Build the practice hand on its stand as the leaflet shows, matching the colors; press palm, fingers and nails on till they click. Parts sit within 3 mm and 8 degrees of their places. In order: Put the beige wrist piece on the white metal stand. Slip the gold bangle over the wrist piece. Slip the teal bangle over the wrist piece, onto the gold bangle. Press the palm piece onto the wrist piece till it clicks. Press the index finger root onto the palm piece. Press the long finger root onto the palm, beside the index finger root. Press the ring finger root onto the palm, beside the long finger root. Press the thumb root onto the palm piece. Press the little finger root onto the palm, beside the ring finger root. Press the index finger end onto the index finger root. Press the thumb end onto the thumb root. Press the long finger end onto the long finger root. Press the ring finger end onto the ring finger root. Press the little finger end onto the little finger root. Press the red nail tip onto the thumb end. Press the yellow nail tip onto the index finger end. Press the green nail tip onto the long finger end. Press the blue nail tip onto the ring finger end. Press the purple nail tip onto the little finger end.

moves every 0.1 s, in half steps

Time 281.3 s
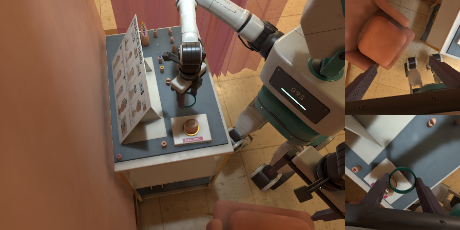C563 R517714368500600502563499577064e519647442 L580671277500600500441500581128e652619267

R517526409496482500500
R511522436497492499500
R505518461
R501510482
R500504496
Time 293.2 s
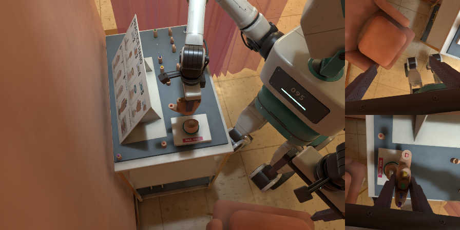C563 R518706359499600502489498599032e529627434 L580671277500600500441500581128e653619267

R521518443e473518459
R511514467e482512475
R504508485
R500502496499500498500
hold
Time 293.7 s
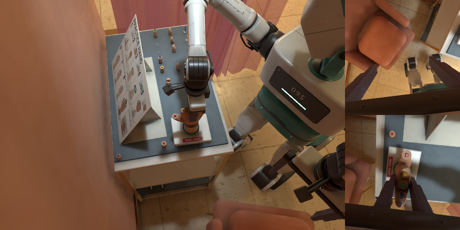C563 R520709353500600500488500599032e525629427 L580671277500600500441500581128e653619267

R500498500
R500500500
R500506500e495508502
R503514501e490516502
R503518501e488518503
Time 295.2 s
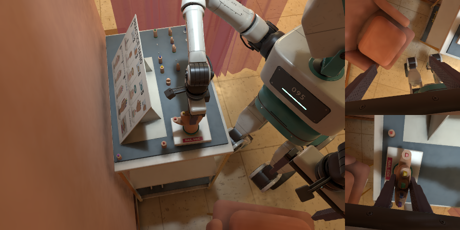C563 R520715353498600499488500599032e522634427 L580671277500600500441500581128e653619267

R500504500
R500496500
R500492500
hold
hold
R500492500501498502511
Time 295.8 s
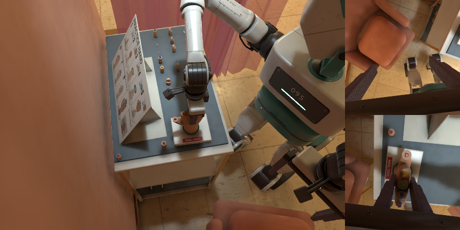C563 R520715353500600500488500599032e522634427 L579671277500600500441500581128e652620267

hold
hold
hold
hold
hold
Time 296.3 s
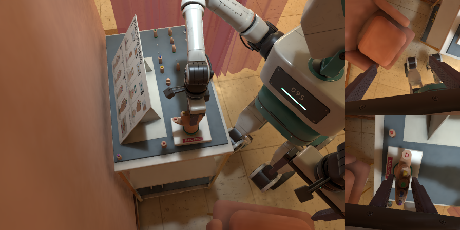C563 R520714353499600500487500599043e522633427 L580671277500600500441500581128e652619267

R500502500
R500490500
R501474502
R499448503500496500500e506492508
R496428511502488499500e508490514
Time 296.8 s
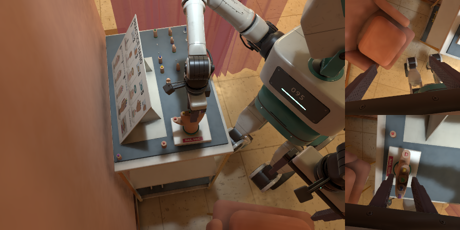C563 R520706354500600500484500599043e523632428 L580671277500600500441500581128e652619267

R487428536503470501500e512496532
R484442564504450500491e508508553
R485476585506440499500e502528569
R485510596507436501500e499546577
R484532599509434500500e500556579
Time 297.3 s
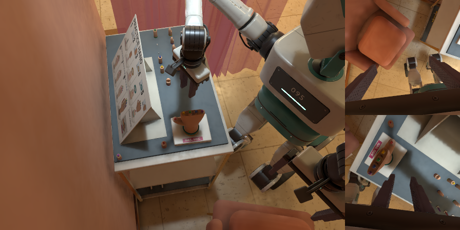C563 R516698374498600503438496578034e525637444 L580671277500600500441500581128e653620267

R485542596509434500500e503562575
R485546594510434498500e505568572
R481548591510434498500e512572567
R478552588510434498500e517576563
R475552587512434497500
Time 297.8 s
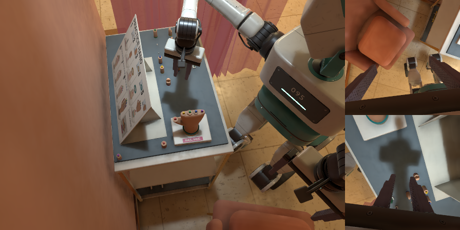C563 R511711400495599509403493525034e528657464 L580671277500600500441500581128e653619267

R471552587511434495500
R464552586511436495500
R456552583511436495500
R450548579511440495500
R444542566509456496500
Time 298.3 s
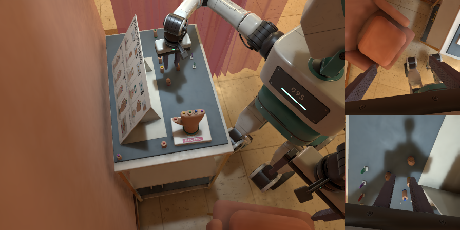C563 R499725422493599514406498467034e536678477 L580671277500600500441500581128e653619267

R442534552505472498500
R454522534504486500500
R468512516
R483506505
R494502501
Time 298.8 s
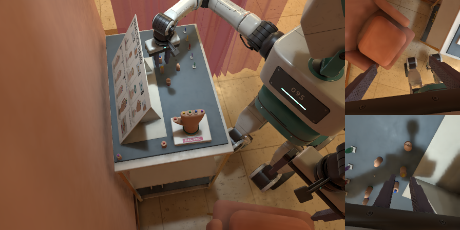C563 R491730429493599516409500458034e538681478 L580671277500600500441500581128e653619267

hold
hold
R498512501
R497528499
R500546500
R500554500
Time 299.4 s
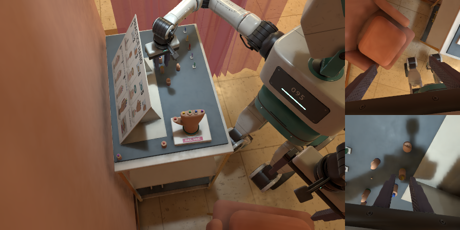C563 R490735428493598516409500458034e538682478 L580671277500600500441500581128e653619267

R500546500
R500530500500500500473
R500514500
hold
hold
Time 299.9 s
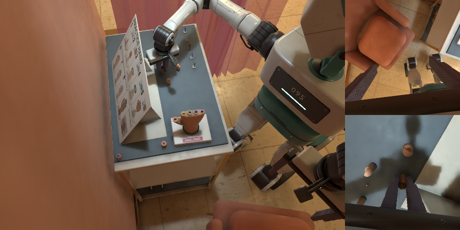C563 R490743429493598516409500458017e539683478 L580671277500600500441500581128e653619267

R500498500
R502486499
R505474496
R517460479498506501500
R531448460498514501500
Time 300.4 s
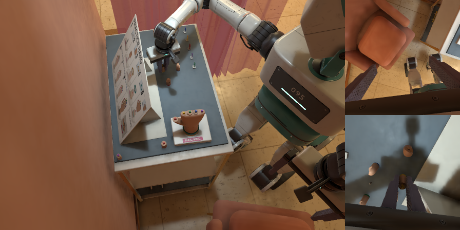C563 R492737427492599515408499460017e538682478 L580671277500600500441500581128e653619267

R543440444497530499500
R547434433495548498500
R547434427493560499500e465430461
R544434422493564499500e464434453
R541436419495566498500e468428446
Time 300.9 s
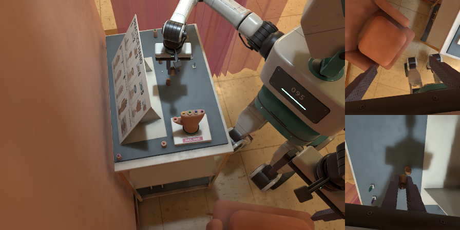C563 R504719408499599514400498504017e529665469 L580671277500600500441500581128e652619267

R536438414497566497500e471422439
R531438412497566497500
R528442409498566496500
R522446405498566496500
R516450403501564497500
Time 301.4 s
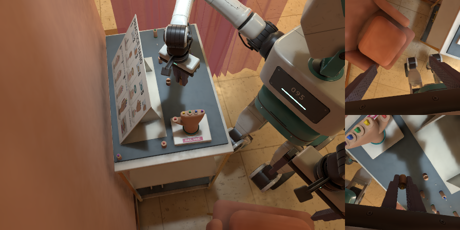C563 R512703384509599510422500563017e524643449 L580671277500600500441500581128e652619267

R510458399501564497500
R505466397501562497500e495458410
R499478404501546497500e494472413
R495490415501528497500e495482419
R495502439500514500500
